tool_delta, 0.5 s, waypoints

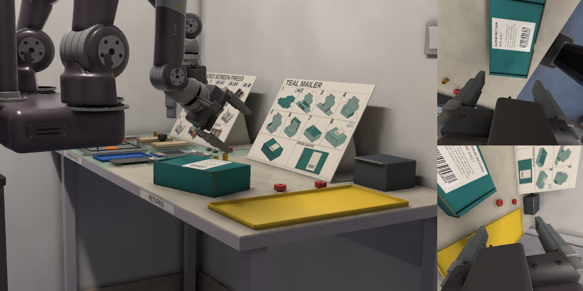R 39 182 1430, 66 57 49, 46 -82 34, 94. L -82 160 1594, -1 100 0, -72 -1 -69, 94. Base. Camera 352, 0 15 99, 100 -1 0

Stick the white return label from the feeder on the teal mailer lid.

done
